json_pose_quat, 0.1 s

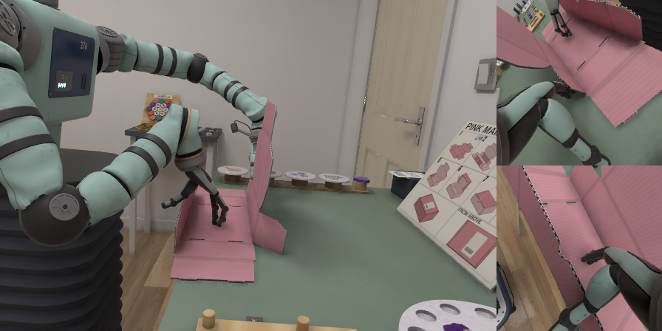R 374 -49 827, -29 -13 -95, 87 37 -32, 81, tips 13 -27 93, 17 94 101, 3 100 98. L 504 233 842, -2 25 -97, -8 96 26, 81, tips 13 22 98, 18 -100 98, 3 -100 98. Base. Camera 479 -812 1117, 1 98 -21, 100 1 8
{"right": {"position": [0.374, -0.049, 0.827], "rotation": [0.088, -0.547, -0.821, 0.135], "gripper": 0.081, "thumb": [0.013, -0.027, 0.093], "index": [0.017, 0.094, 0.101], "middle": [0.003, 0.100, 0.098]}, "left": {"position": [0.504, 0.233, 0.842], "rotation": [0.007, 0.043, -0.991, -0.129], "gripper": 0.081, "thumb": [0.013, 0.022, 0.098], "index": [0.018, -0.100, 0.098], "middle": [0.003, -0.100, 0.098]}, "base": [0.000, 0.000, 0.000]}

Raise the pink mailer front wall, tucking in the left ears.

{"right": {"position": [0.370, -0.050, 0.819], "rotation": [0.098, -0.542, -0.822, 0.146], "thumb": [0.013, -0.024, 0.094], "index": [0.018, 0.087, 0.104], "middle": [0.003, 0.098, 0.099]}, "left": {"position": [0.473, 0.222, 0.840], "rotation": [0.006, 0.043, -0.991, -0.128], "thumb": [0.013, 0.022, 0.097], "index": [0.018, -0.100, 0.097], "middle": [0.003, -0.100, 0.099]}}
